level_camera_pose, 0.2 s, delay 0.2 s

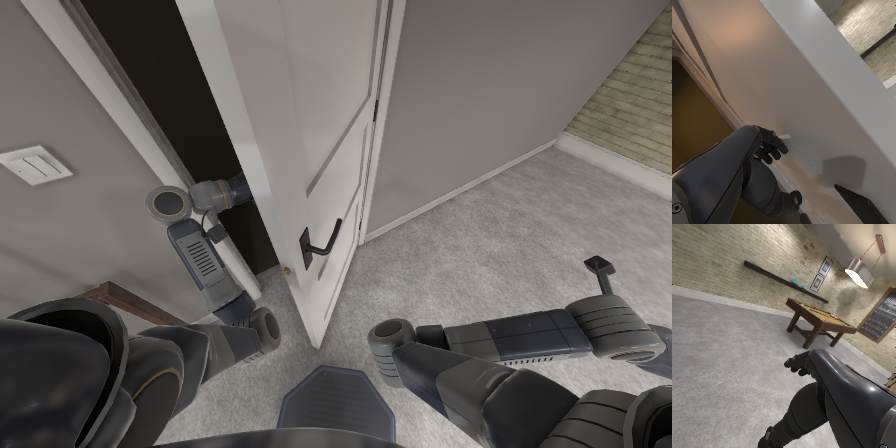R 543 481 99, 32 93 17, 92 -27 -28, 96, tips 15 -12 123, 21 106 124, 4 106 125, -13 107 122, -28 104 102. L -118 384 402, 51 76 40, -61 64 -46, 55, tips 15 -12 124, 21 -83 126, 4 -82 125, -12 -82 122, -28 -84 109. Camera 1498, 0 78 63, 100 0 0
R636620275532593517592473472096t500500500i500500500m500500500r500500500l500500500 L470596351551576540439564454055t500500500i500500500m500500500r500500500l500500500

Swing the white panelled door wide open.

L495596344551581529430559460055i501500501r500501500
